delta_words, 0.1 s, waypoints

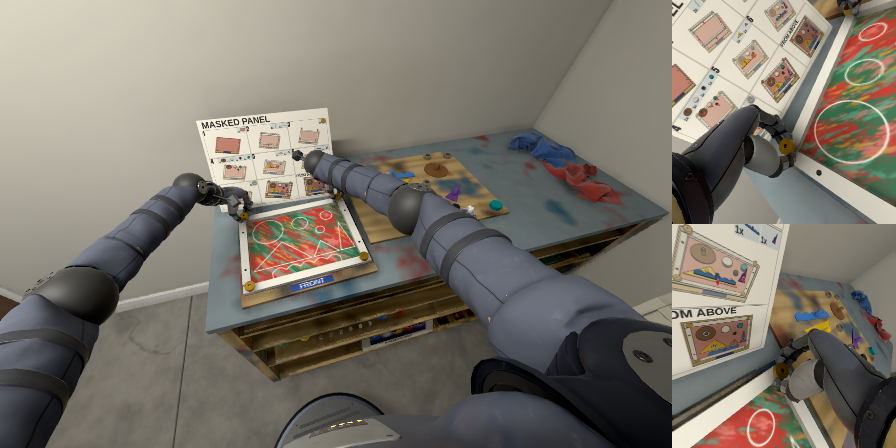R 5 581 637, -1 100 0, 64 1 76, 19, tips 13 29 124, 24 63 125, 6 63 124, -10 42 56, -22 42 51. L -301 581 542, -1 100 0, -34 0 -94, 19, tips 16 -29 124, 24 -63 125, 6 -63 125, -10 -41 57, -22 -41 51. Base. Head -17 49. Camera 1499, 0 75 66, 100 0 0

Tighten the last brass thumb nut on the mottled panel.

R right 1 away 1 cw 8 tipright 1 close 16t504515496i499495498m500497499r500501499l501498502 L away 1 cw 8 tipright 1 close 15t499488497i499507498m500506498r499499500l501501501 B500500500 E499500
